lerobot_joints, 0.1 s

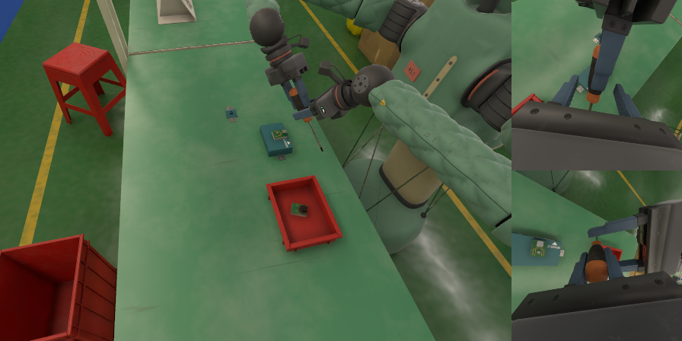R joints 104 43 -92 119 -49 63 41, 582 12 209, -31 57 -77, -37 67 64, 29. L joints 107 53 -94 138 81 -49 33, 572 28 198, 34 -62 -71, -88 -48 0, 65. Torso joints 452. Camera 918 559 718, -22 -57 -79, -94 33 2
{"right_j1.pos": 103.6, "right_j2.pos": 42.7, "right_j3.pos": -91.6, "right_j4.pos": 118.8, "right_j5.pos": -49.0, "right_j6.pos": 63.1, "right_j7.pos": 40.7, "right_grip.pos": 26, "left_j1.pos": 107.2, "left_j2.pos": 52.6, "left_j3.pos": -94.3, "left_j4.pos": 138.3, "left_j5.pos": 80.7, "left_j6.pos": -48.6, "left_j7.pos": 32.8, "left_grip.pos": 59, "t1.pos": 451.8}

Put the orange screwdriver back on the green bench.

{"right_j1.pos": 102.9, "right_j2.pos": 42.8, "right_j3.pos": -91.2, "right_j4.pos": 118.9, "right_j5.pos": -48.4, "right_j6.pos": 62.3, "right_j7.pos": 40.4, "right_grip.pos": 0, "left_j1.pos": 107.1, "left_j2.pos": 52.6, "left_j3.pos": -94.3, "left_j4.pos": 138.3, "left_j5.pos": 80.7, "left_j6.pos": -48.6, "left_j7.pos": 32.8, "left_grip.pos": 59, "t1.pos": 451.9}
